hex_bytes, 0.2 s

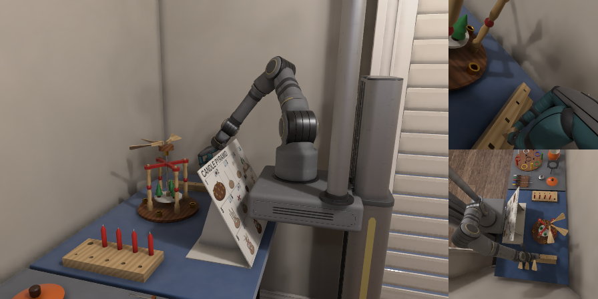R -79 437 1357, 1 100 -1, -95 1 30, 0, tips 13 31 104, 14 46 106, 5 37 53. Base. Camera 537, 0 25 97, 100 0 0

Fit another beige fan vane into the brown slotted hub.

8B883160684A838A2CFFF800800800800800800800800800800800800
